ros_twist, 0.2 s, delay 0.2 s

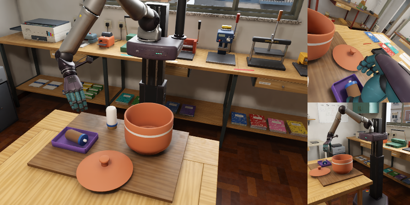R 534 -156 186, 5 25 -97, 80 57 19, 67, tips 15 6 124, 21 87 125, 4 88 125, -13 88 122, -27 89 109. Base. Camera 1334 357 717, -85 -21 -49, -26 97 4

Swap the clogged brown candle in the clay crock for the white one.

twist: {linear: {x: -0.145, y: 0.126, z: -0.018}, angular: {x: -0.38, y: 0.00, z: 0.91}}
gripper: {position: 0.067}
thumb: {thumb_x: 0.000, thumb_y: 0.000, thumb_z: 0.000}
index: {index_x: 0.000, index_y: 0.000, index_z: 0.000}
middle: {middle_x: 0.000, middle_y: 0.000, middle_z: 0.000}
ring: {ring_x: 0.000, ring_y: 0.000, ring_z: 0.000}
little: {little_x: 0.000, little_y: 0.000, little_z: 0.000}
cmd_vel: {linear: {x: 0.000, y: 0.000}, angular: {z: 0.00}}
